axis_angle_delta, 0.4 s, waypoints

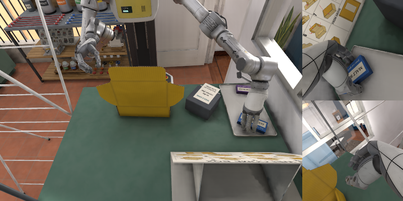R 649 -141 200, 72 52 -47, 59 -81 1, 25, tips 15 30 134, 25 71 135, 7 71 135, -12 72 132. L 840 535 21, 15 22 -96, -85 53 -1, 72, tips 12 -7 134, 25 -95 135, 6 -97 135, -12 -96 131. Base. Camera 1301 173 690, -66 -7 -75, -3 100 -7

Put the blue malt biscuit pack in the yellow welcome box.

right position: 0.0 0.0 0.0; gripper: 2.5; thumb: 0.0 0.0 0.0; index: 0.0 0.0 0.0; middle: 0.0 0.0 0.0
left position: -0.1 0.0 -0.2; rotation: 0.62 0.67 0.41 0.2; gripper: 6.3; thumb: 0.1 -0.4 0.0; index: 0.0 0.6 0.0; middle: 0.0 0.6 0.0; ring: 0.0 0.5 0.0
